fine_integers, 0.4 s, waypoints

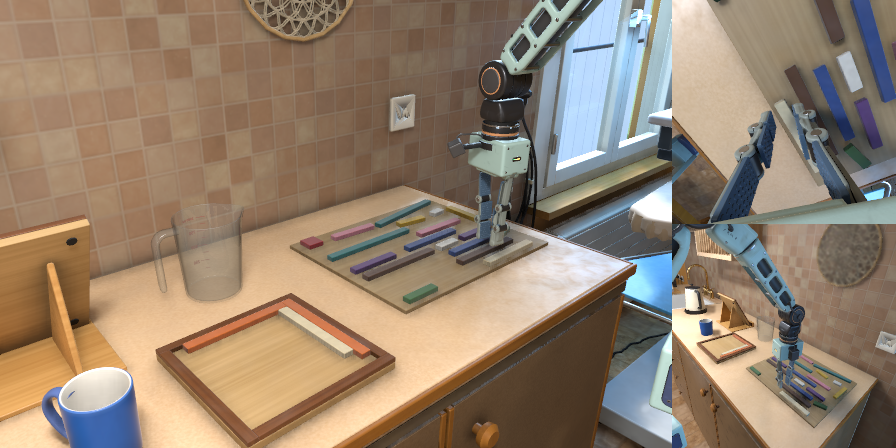R 448 -163 77, 0 0 -100, 91 -41 0, 25. Base. Camera 38 783 513, 59 -71 -39, -77 -64 -1
44845,-16313,7692,-26375,-16981,-1,2532,0,0,0

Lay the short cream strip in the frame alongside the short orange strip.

43190,-22604,5200,-24399,-19787,70,2530,2,1,0
